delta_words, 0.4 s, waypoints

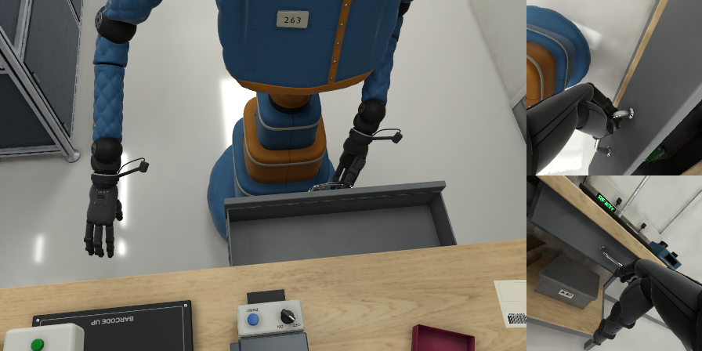R -332 1162 412, -3 94 -34, -9 -34 -94, 96, tips 17 -13 122, 29 106 123, 6 107 124, -18 107 121. L 275 1156 549, -42 14 -90, -6 -99 -12, 0, tips 16 -44 122, 24 -51 124, 6 -49 124, -13 -57 122. Camera 1208, 4 89 45, 100 -5 0

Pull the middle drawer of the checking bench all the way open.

R right 0t500500500i500500500m500500500r500500500 L left 13 down 2 away 119 tipaway 0t507466479i498520490m500509494r500508497
